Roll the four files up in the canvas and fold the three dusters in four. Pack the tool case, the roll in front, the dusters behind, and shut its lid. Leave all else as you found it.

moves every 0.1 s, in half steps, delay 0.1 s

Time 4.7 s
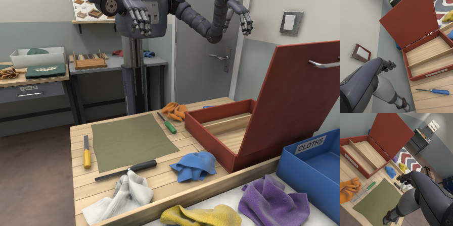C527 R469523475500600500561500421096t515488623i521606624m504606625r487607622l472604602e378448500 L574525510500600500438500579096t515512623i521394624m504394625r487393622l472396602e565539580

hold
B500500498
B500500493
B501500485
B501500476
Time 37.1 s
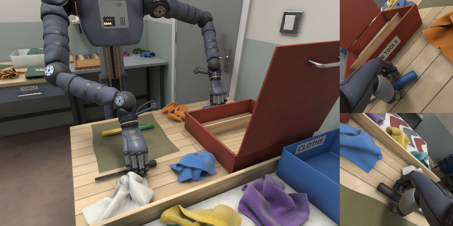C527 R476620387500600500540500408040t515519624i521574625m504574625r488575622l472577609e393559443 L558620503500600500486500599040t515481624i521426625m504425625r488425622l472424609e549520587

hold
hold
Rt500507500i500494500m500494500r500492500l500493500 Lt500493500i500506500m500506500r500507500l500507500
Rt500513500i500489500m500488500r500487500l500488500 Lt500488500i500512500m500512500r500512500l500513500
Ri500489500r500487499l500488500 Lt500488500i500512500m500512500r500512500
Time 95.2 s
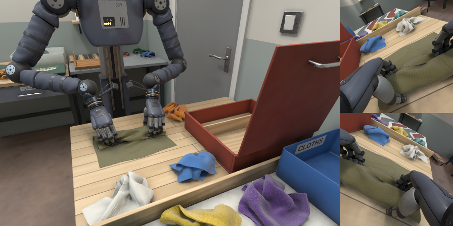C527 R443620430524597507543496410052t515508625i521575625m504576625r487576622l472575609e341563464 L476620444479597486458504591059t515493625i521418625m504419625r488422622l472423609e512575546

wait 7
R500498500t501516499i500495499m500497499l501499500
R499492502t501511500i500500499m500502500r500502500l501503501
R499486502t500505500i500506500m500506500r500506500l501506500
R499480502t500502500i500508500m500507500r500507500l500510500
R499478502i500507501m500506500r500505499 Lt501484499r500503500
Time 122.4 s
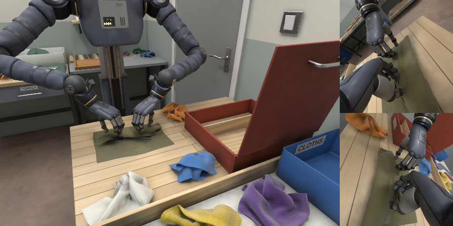C527 R441612431500600500600500498030t515525625i521570625m504569625r488570621l472572609e341543439 L473613439501600500585500553030t515476624i521431626m504431625r487430622l473428609e534557518

hold
R500502500
R500506500 L500502500
R500508500
R500508500 L499502502
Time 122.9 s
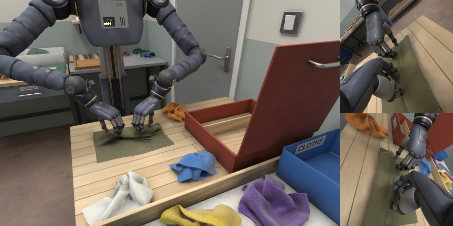C527 R441613430500600500600500498030t515525625i521570625m504569625r488570621l472572609e341544440 L473613439501600500585499553030t515476624i521431626m504431625r487430622l473428609e534557518

R500508500 L499502502
R500508500 L500502500
R500508500 L500502500
R500506500 L500502500
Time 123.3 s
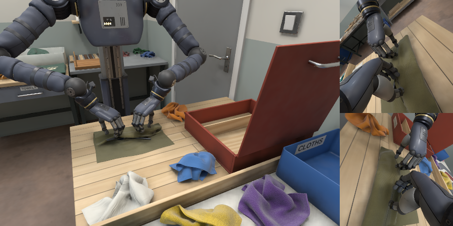C527 R441615430500600500600500498030t515525625i521570625m504569625r488570621l472572609e342544440 L473613440501600500585500553030t515476624i521431626m504431625r487430622l473428609e534557518

R500506500 L500504500
R500508500
R499508502 L500502500
L500502500
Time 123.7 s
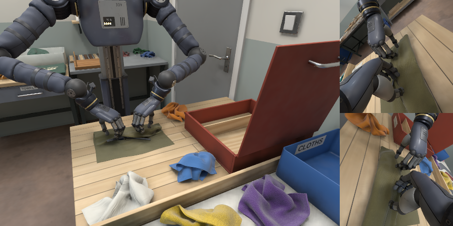C527 R442616430501600500600499498029t515524625i521568625m504569625r488570621l472572609e342545440 L473614440501600500585499553030t515476624i521431626m504431625r487430622l473428609e533557518

hold
hold
Rt501500500
hold
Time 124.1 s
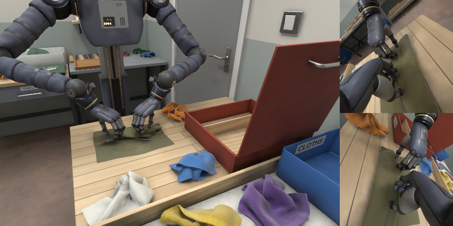C527 R442616430501600500600499498029t515524625i521568625m504569625r488570621l472572609e342545440 L473614440501600500585500553030t515476624i521430626m504431625r487430622l473428609e533557518

Ri500503501 L500502500
R497508501 L500504500
L500506500
R497510501i500504501
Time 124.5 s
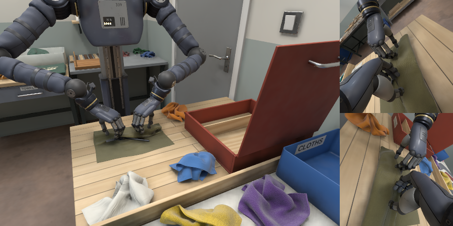C527 R442616430501600500600499498029t515524625i521568625m504569625r488570621l472572609e342545440 L473615440501600500585500553030t515476624i521431626m504431625r487430622l473428609e533557518

L503506499
Ri501504501 L503506499
Ri501505501
R498510499 L503508499
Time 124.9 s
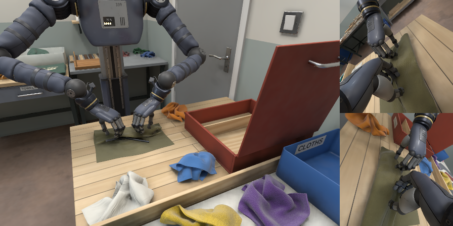C527 R442616431501600500600499498029t515524625i521568625m504569625r488570621l472572609e342545440 L473615440500600499585500553030t515476624i521431625m504431625r487430622l473428609e533558518

hold
hold
Ri500504501 Lm500500501
hold
Rt500505500i500497501m500495500r500496500l500495500 Lt500495500i500505500m500504501r500505500l500505500
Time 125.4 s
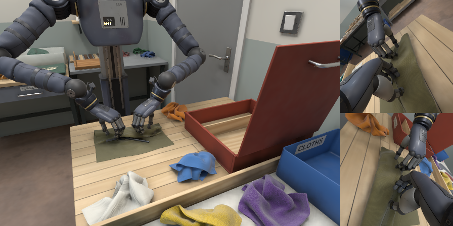C527 R442616431501600500600499498030t515524625i521570625m504569625r488570621l472572609e342545440 L473615440500600499585500553029t515476624i521431625m504431625r487430622l473428609e533558518

Ri500495500 Lm500505500
Rt500505500i500494500m500495500r500496500l500495500 Lt500495500i500505500m500506500r500506500l500505500
Rt500505500i499493500m500495500r500496500l500495500 Lt500495500i500505500m500506500r500506500l500505500
Rt500505500i499494500m500495500r500496500l500495500 L502508501t500496500i500505500m500506500r500506500l500505500
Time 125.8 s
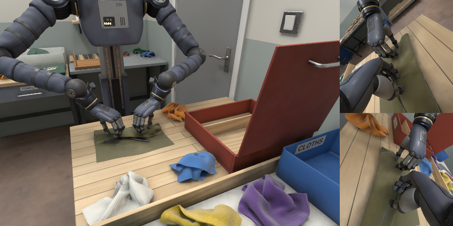C527 R442616431502600500600498499020t515529625i522565626m504563625r488565621l472566609e342545440 L473615439500600499585500553018t515470624i521437625m504437626r487437622l472434609e533558518

Rt500505500i499494500m500495500r500496500l500495500 Lt500496500i500505500m500506500r500506500l500505500
Rt501505500i500493499m500495500r500496500l500494500 L502508501503500499500t500495500i500505500m500506500r500506500l500505500
Rt501505500i500493500m500495500r500496500l500494500 L503510499i500506500m500506500r500506500l500505500
Rt501505500i500493500m500495500r500496500l500494500 Lt500495500i500507500m500506500r500506500l500505500
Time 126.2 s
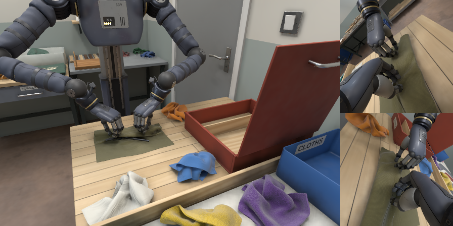C527 R442616431502600500600498499009t515534625i521560626m504558625r488561621l472560609e342545440 L472615440500600499585501553009t515466625i521440626m504443626r487443622l472440609e533558518

Rt500505500i500493499m500495500r500496500l500494500 Lt500495500i500508499m500506499r500506500l500505500
Rt500505500i500497499m500495500r500496500l500494500 L506510501t500495500i499509499m500506500r500506500l500505500
Rt500505500m500495500r500496500l500494500 Lt499495500i499504499m500506500r500505500l500505500
Rt500506500m500495500r500496500l500495500 Lt499494500i499504498m500504500l500506500
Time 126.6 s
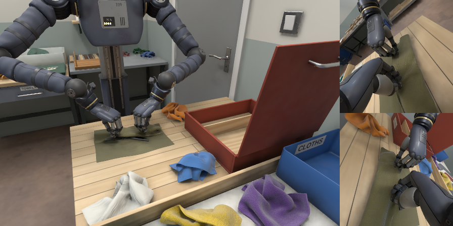C527 R442615431502600500600498498000t515540625i522556626m504552625r488556621l472553610e342545440 L472615439499600499585501553000t516460625i522442628m504451626r487450622l472446609e533558518

Rt500505500m500495500r500496500 Lt500494500i499503498
Rt500506499i499497499m500499499r500494500 Lt500494499i500502498
Rt502517493i499489496m501495497r500494500 Lt501489496i499513496m500504498
Rt503531486i498480493m501490495 Lt502475489i498522491m501508495
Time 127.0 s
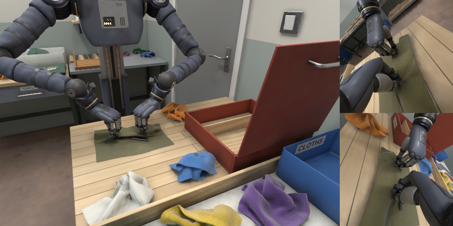C527 R442615431502600500600498498000t515545625i521556626m504549626r488549622l472549610e342545440 L472615439499600500585501553000t515456625i521442627m504452626r487453622l472451609e533558518

Rt505537480i498476490m502487494 L507512499t504464481i497530487m501511493
Rt504533482 L506512501t504464481
Ri498477489 Lt504469482
R496510500i498477490 L504510500
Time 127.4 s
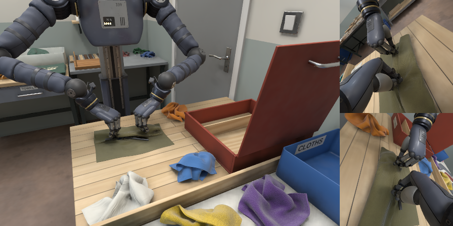C527 R442615431501600500600499498000t513553622i522554626m503545625r488547621l472549610e342545440 L472615440500600500585500553000t516450623i523448626m506454625r487453622l472451609e533558518

hold
hold
L504512500
Lt504469482
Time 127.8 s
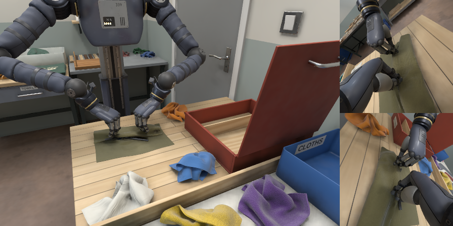C527 R442615431501600500600499498000t513554622i521552626m503545625r488547621l472549610e342545440 L472615440500600500585500553000t516450623i523448626m506453625r487453622l472451609e533558518

hold
hold
hold
hold
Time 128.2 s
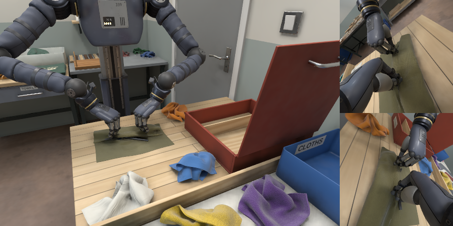C527 R442615431501600500600499498000t513554622i521552626m503545625r488547621l472549610e342545440 L472615440500600500585500553000t516450623i523448626m506453625r487453622l472451609e533558518

hold
hold
hold
hold
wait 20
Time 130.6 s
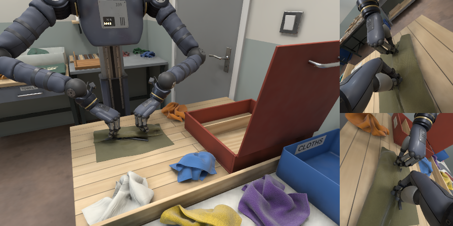C527 R442615431501600500600499498000t513554622i521552626m503545625r488547621l472549610e342545440 L472615440500600500585500553000t516450623i523448626m506453625r487453622l472451609e533558518

R498500499 L504502502
R497490501501498503500 L503490504
R498474504500494500500 L500472509
R495460509500490500500 L494458515500502500500
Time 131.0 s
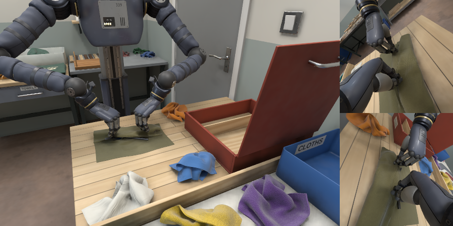C527 R441613431500600500600500500000t513554622i521553626m503545625r488547621l472549610e341543439 L473612440500600500585500553000t516450623i523448626m506453625r487453622l472451609e534557519

R492456516500488500500 L492456523
R490460519500486500500 L490460527500504500500
R492470516500486500500t502489502i500497499m501505500r500504500l500504500 L491470522500504500500t499507501i498502499m498496500r500497500l500497500
R493480512500490500500t501488502i500498500m501505501 L494480515500504500500l500496500
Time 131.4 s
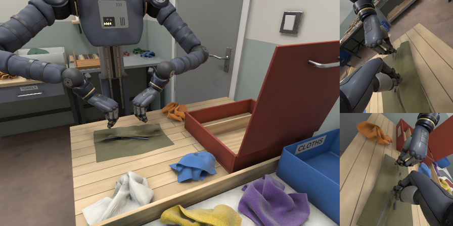C527 R439604435500600500599500511000t514552622i522555627m503546624r488548621l473550609e338539438 L471604446500600500586500551000t515451623i523446627m505453625r487451622l472450609e537555521

R496490507500494500500i501498500 L498490508
Rt499494500i500495499m500504501 Lt501493496i498510496m499500500
Lt501492496
Lt500499498i499506498m499498501
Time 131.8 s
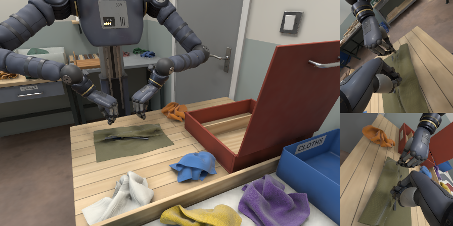C527 R439603435500600500599500513000t515548621i523554627m504546623r488551621l472553610e338538438 L470603447500600500587500550000t514451622i522447626m504453624r487450622l472447609e538555521

Rt498497500m499504502 Lt500503500i500503499m499497501
Lm499497502
R501500498t498496500i500498499m499505502l500501500 L501500498t499503500m499496502r500499500
R502502488500498500500t498488502i501505501m498510503r499507501l499507501 L507502490t499511502i501495502m498489504r500492501l499493501
